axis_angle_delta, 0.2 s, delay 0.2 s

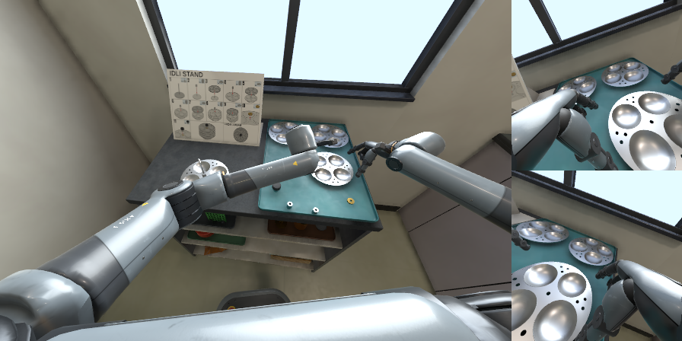R 547 -442 47, 6 30 -95, 96 -27 -2, 71, tips 17 -13 122, 29 106 123, 6 44 75, -13 40 67. L 579 -245 55, -4 -31 -95, -100 6 2, 70, tips 17 13 122, 29 -104 124, 6 -43 75, -13 -40 66. Base. Head -5 50. Camera 127 -7 544, 64 -6 -77, -9 -100 0

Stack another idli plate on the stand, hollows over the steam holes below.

right position: 0.0 0.0 0.0; gripper: 7.1; thumb: 0.0 0.0 0.0; index: 0.0 0.0 0.0; middle: 0.0 0.0 -0.1; ring: 0.0 0.0 0.0
left position: 0.0 -2.3 -1.0; rotation: -0.43 0.05 -0.90 1.1; gripper: 7.0; thumb: 0.0 0.0 0.0; index: 0.0 -0.2 -0.1; middle: 0.0 0.0 0.0; ring: 0.0 0.0 0.0
base: 0.0 0.0 0.0
